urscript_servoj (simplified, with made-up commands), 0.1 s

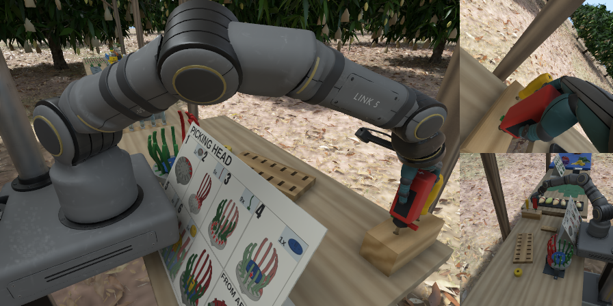R joints 58 58 43 67 -27 30 -17, 600 -287 176, 4 0 -100, 99 -11 4, 39, tips 10 11 105, 21 62 106, 6 64 106. Torso joints 589. Base. Camera 84 -460 479, 44 77 -46, 87 -50 0
servoj([1.0125, 1.0151, 0.7533, 1.1674, -0.4747, 0.5305, -0.2950])
rq_move(130)
set_thumb([0.010, 0.011, 0.105])
set_index([0.021, 0.062, 0.106])
set_middle([0.006, 0.064, 0.106])
set_torso([0.589])
set_base([0.000, 0.000, 0.0000])

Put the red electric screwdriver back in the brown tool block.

servoj([1.0131, 1.0132, 0.7541, 1.1675, -0.4743, 0.5319, -0.2953])
rq_move(120)
set_thumb([0.010, 0.009, 0.105])
set_index([0.021, 0.065, 0.106])
set_middle([0.006, 0.066, 0.106])
set_base([0.000, 0.000, 0.0001])
